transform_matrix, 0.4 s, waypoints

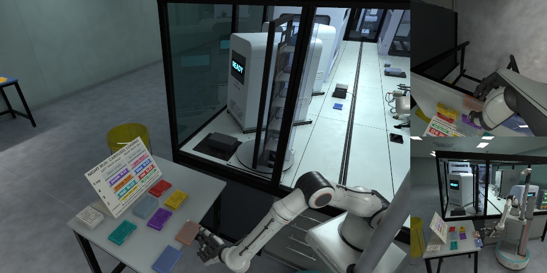R 431 597 36, 97 24 0, 0 -1 -100, 41, tips 21 36 177, 34 98 178, 9 98 178, -14 57 94, -31 55 85. Base. Camera -278 897 1094, 77 -35 -53, -42 -91 -1
matrix: 0.239 -0.002 0.971 0.431 -0.971 -0.008 0.239 0.597 0.007 -1.000 -0.004 0.036; gripper: 0.041; thumb: 0.021 0.036 0.177; index: 0.034 0.098 0.178; middle: 0.009 0.098 0.178; ring: -0.014 0.057 0.094; little: -0.031 0.055 0.085
base: 0.000 0.000 0.000

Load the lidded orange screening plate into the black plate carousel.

matrix: 0.241 -0.001 0.971 0.447 -0.971 -0.007 0.241 0.606 0.006 -1.000 -0.003 0.011; gripper: 0.033; thumb: 0.021 0.039 0.177; index: 0.034 0.094 0.178; middle: 0.009 0.095 0.178; ring: -0.015 0.057 0.094; little: -0.030 0.056 0.084
base: 0.000 0.000 -0.001
